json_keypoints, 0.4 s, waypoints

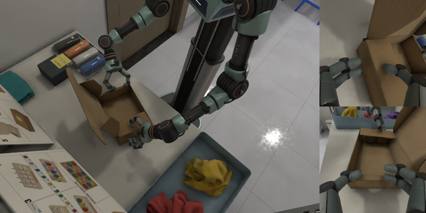R 410 -6 85, 8 86 -51, 99 1 16, 44, tips 0 -31 130, 12 30 131, -12 30 131. L 467 235 77, 43 -54 -73, -35 -84 41, 46, tips 0 32 130, 12 -31 130, -12 -31 131. Base. Camera 673 627 1080, -34 -39 -86, -87 48 12
{"right": {"points": [400.4, -108.4, 146.0, 378.4, -5.7, 79.8, 441.6, -5.4, 90.3], "thumb": [0.0, -31.0, 130.2], "index": [11.5, 30.1, 130.5], "middle": [-11.5, 30.4, 130.6]}, "left": {"points": [415.8, 299.5, 164.4, 455.1, 207.5, 90.3, 478.6, 262.9, 63.3], "thumb": [0.0, 32.3, 129.6], "index": [11.5, -30.9, 130.3], "middle": [-11.5, -30.6, 130.9]}, "base": [0.0, 0.0, 0.000]}

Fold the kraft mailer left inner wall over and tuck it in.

{"right": {"points": [398.0, -109.4, 135.8, 376.9, -6.9, 69.2, 438.8, -6.6, 79.6], "thumb": [0.0, -31.1, 131.9], "index": [11.5, 30.2, 130.5], "middle": [-11.5, 27.3, 131.5]}, "left": {"points": [414.5, 295.0, 157.6, 456.4, 208.2, 79.7, 477.5, 261.5, 56.3], "thumb": [0.0, 29.4, 129.6], "index": [11.5, -26.9, 130.3], "middle": [-11.5, -26.7, 129.9]}, "base": [0.0, 0.1, 0.000]}
